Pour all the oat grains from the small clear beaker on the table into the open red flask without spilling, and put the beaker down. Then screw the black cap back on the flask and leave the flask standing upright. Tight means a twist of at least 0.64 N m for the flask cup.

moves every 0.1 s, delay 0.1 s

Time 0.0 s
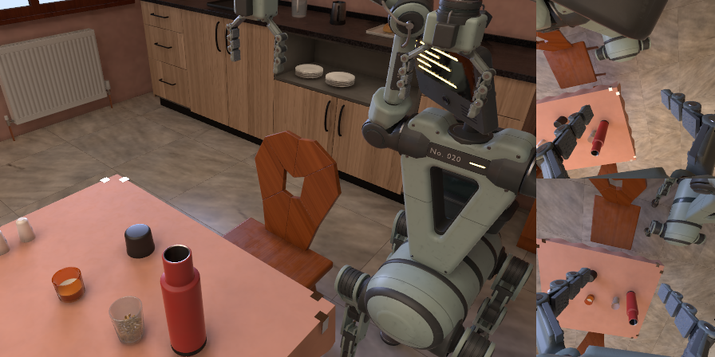C532 R496578493500600500575500434116e575546485 L578578436500600500575500434116e655546414

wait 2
R499501502501500500500
R497504505502499499500
R495507509504498498500
R493508513506497497500e489504492
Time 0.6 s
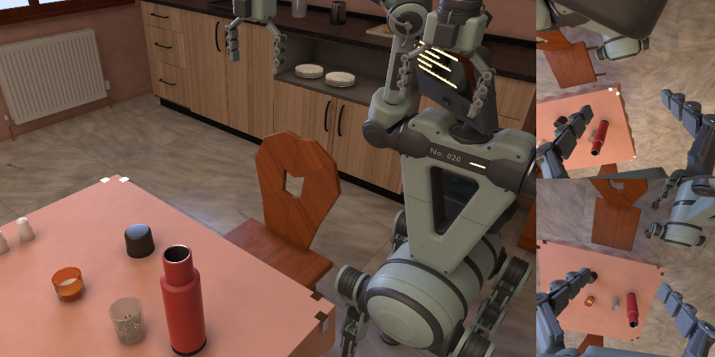C532 R495579496502600503576501435116e573546484 L578578436500600500575500434116e655546414

R492510516507496497500e486506489
R491512519509496496500e484508489
R492513523511495494500e481509489
R492513527512494493500e479510487
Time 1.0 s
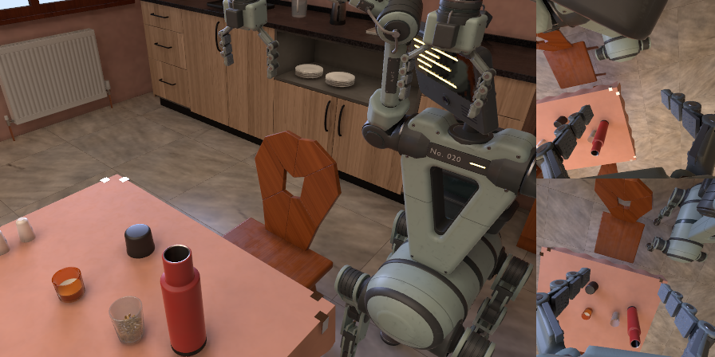C532 R491584504508598517580503441116e566549480 L578578436500600500575500434116e655546414

R492513530513494491500e477513485
R493512533515493489500e474516484
R495510534516492487500e473518484
R498507536516492485500e472521483
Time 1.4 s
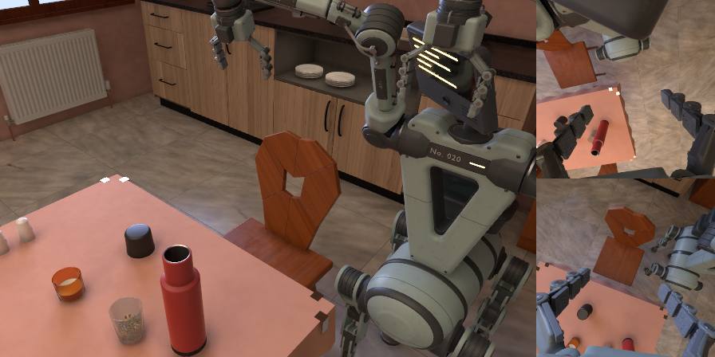C532 R488589519521590538587501450116e555556474 L578578436500600500575500434116e655546414

R500503537517493482500e470525482
R502498536517493479500e469529483
R504492535518494476500e468533483
R507486531518495474500e469536483
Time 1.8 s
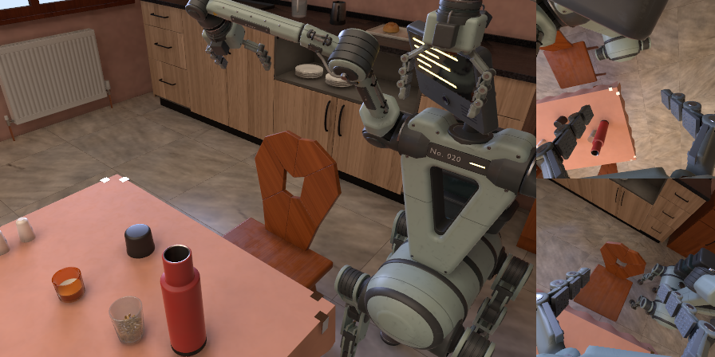C532 R490589535542568561589483458116e541568467 L578578436500600500575500434116e655546414

R508480526517497472500e470539485
R509475519516499470500e470544486
R509470510516502467500e471547488
R508465500516505466500e473551490
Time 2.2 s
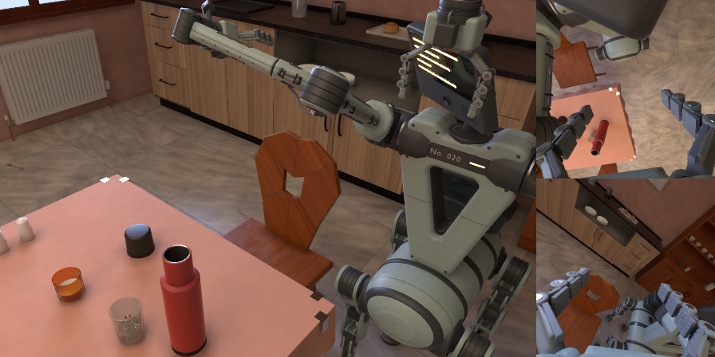C532 R494578544563527573575454452116e528586462 L578578436500600500575500434116e655546414

R506462489515509466500e474553494
R505459480515513468500e473555500
R504453476519517472500e472556508
R505447476524519479500e470551519
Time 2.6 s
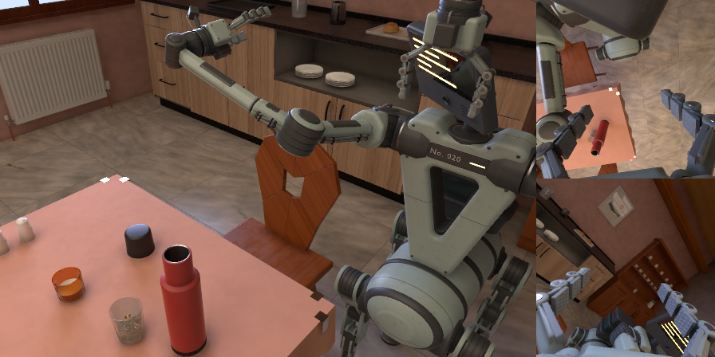C532 R496559536577478559537440429116e516609462 L578578436500600500575500434116e655546414

R506446475527518486500e469544529
R505447469530516490500e471539535
R501452456531515490500e474534538
R496461443531516490500e478534541
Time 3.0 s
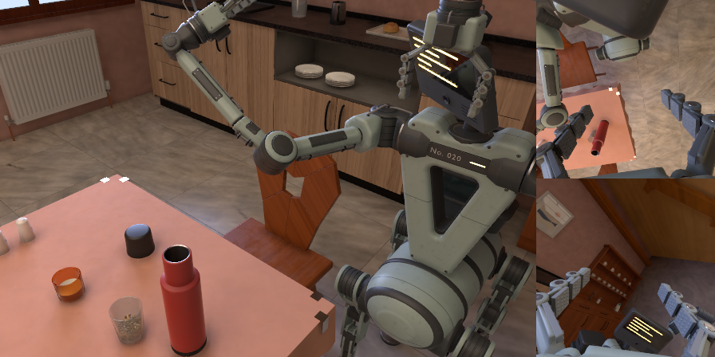C532 R498536522581446522507472404116e504625477 L578578436500600500575500434116e655545414

R490473432531517489500e480533544
R483486423530518489500e485530543
R477500417530519489500e488527544
R471515414529521490500e491524543
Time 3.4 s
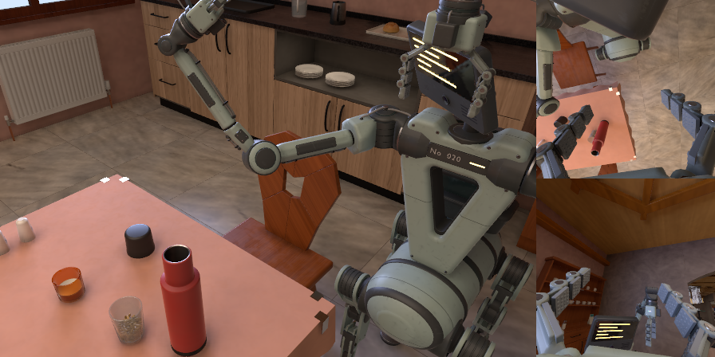C532 R491529489571435474480517404116e497638495 L578578436500600500575500434116e655545414

R464531412527524492500e494522543
R459546412525528496500e496518541
R456559417523531501500e498515539
R454571425522532506500e500513537
